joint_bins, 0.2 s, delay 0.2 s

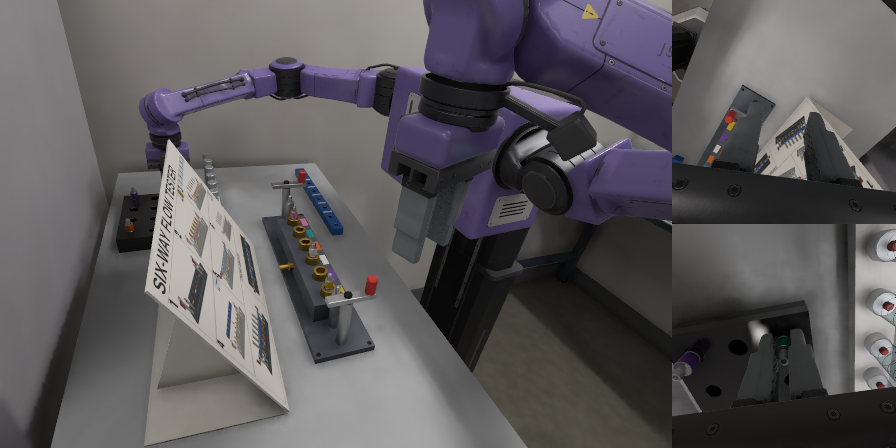R joints 88 50 82 68 -58 -96 -38, 602 -374 53, 0 0 -100, -100 8 0, 15. L joints 157 70 52 112 -12 -135 17, 400 331 330, 0 0 -100, 95 31 0, 41. Torso joints 761. Base. Camera 631 573 534, -40 -75 -53, -90 42 10

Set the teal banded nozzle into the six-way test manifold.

143 133 125 144 138 114 144 0 128 128 128 128 128 128 128 110 128 128 128 128
